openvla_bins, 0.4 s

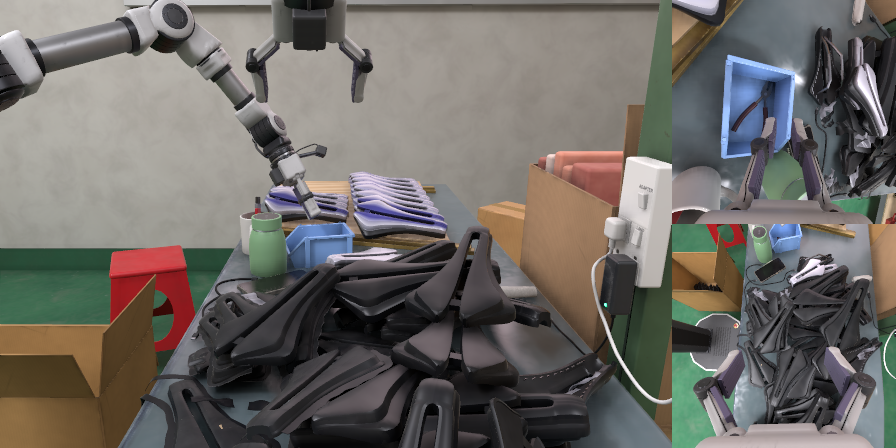R -30 -147 635, -3 63 77, 100 -1 5, 96. L -55 -30 1292, 48 88 -5, 23 -18 -96, 19. Camera 453, 0 -96 -28

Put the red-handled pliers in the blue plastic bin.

128 128 128 128 128 128 255 105 71 126 127 127 128 157
